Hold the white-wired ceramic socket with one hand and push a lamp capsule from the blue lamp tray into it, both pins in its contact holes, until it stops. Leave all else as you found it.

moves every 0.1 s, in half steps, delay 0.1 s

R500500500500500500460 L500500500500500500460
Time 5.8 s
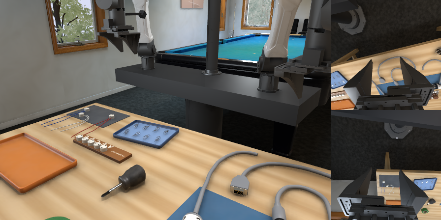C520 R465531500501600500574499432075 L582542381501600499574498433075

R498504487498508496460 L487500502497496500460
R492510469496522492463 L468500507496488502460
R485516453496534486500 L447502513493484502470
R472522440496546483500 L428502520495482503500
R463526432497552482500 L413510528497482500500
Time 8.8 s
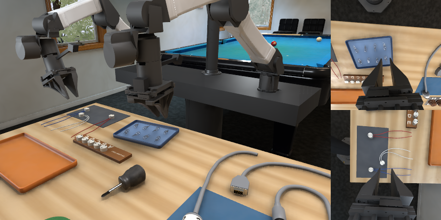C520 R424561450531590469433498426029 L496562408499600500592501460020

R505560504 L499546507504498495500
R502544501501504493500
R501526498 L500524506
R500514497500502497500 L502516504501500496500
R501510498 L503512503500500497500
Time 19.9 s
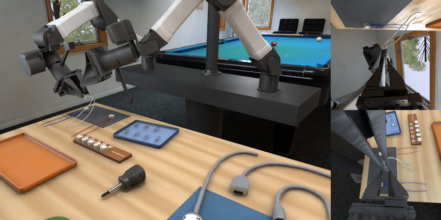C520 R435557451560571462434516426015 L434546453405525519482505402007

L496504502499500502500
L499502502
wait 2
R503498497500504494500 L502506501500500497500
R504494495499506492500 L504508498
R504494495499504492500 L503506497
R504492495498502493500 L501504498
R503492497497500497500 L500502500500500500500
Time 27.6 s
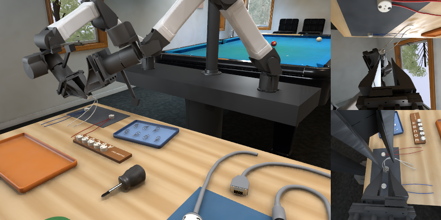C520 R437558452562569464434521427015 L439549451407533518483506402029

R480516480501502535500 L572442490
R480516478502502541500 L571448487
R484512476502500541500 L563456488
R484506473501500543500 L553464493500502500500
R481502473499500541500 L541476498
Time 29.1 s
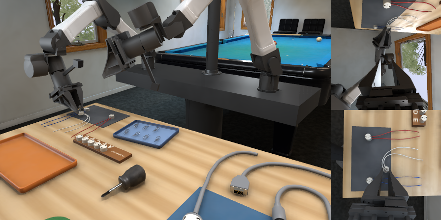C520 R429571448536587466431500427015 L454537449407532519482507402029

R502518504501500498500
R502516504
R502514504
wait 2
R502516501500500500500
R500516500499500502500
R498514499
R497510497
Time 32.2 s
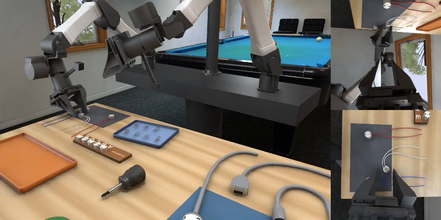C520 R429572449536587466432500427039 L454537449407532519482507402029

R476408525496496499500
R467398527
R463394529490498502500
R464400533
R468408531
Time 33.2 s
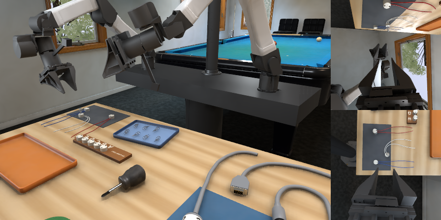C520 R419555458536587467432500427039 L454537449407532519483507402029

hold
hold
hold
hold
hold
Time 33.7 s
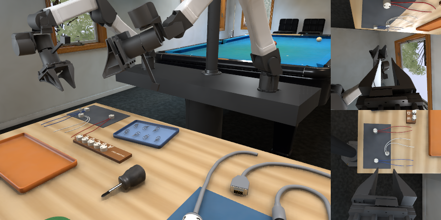C520 R418554459536587467432501427039 L454537449407532519482507402029

hold
hold
hold
hold
hold
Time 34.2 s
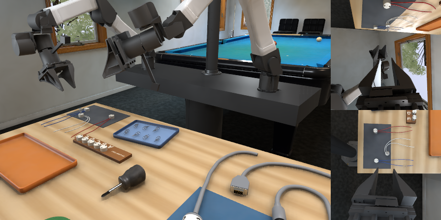C520 R418554459536587467432501427039 L454537449407532519483507402029

done
